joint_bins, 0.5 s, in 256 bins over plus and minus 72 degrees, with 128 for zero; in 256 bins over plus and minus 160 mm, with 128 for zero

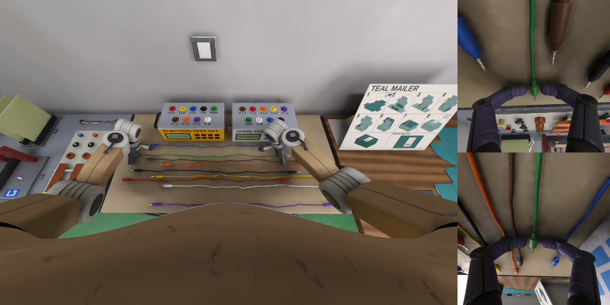R joints 25 7 -35 65 -14 -94 42, 395 -261 -1, 0 -39 -92, 100 0 0, 20, tips 0 -18 129, 0 18 130. L joints 19 20 -14 66 -4 -83 10, 403 456 -1, 1 39 -92, -100 2 0, 19, tips 0 18 129, 0 -18 130. Torso joints 672. Base. Head 0 63. Camera 77 1 671, 45 0 -89, 0 -100 0

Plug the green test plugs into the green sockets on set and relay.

129 128 128 127 128 128 128 25 128 131 128 128 124 128 129 128 128 126 128 129 128 25 128 125 129 128 131 128 128 128 128 128 128 128
